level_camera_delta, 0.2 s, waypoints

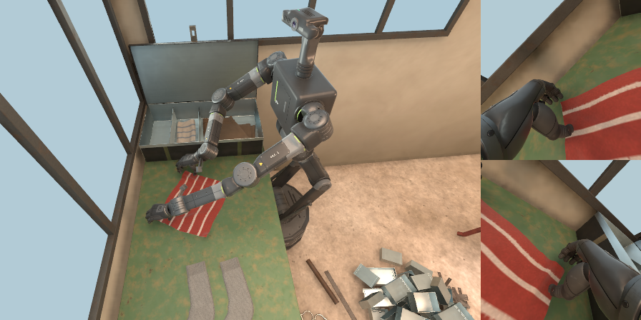R -284 1100 828, -14 99 1, -97 -14 18, 60, tips 15 9 124, 21 84 125, 4 84 125, -13 85 122, -28 87 109. L -371 1101 566, -14 99 4, 97 14 -17, 61, tips 15 -9 124, 21 -84 125, 4 -84 125, -13 -85 121, -27 -87 109. Base. Camera 1933, 0 77 64, 100 0 0

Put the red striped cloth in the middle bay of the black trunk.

R496491501499499501501t500499500i500500500m500500500r500500500l500500500 L498491501500500500499t500501500i500500500m500500500r500500500l500501500 B500500500
